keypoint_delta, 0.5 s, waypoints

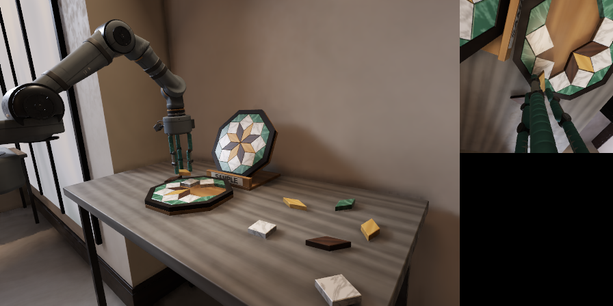R -196 247 938, 1 100 1, 36 1 -93, 41. Base. Camera 317, -1 21 98, 100 6 0

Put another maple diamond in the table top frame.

R520509430518500499480500500 B500499500
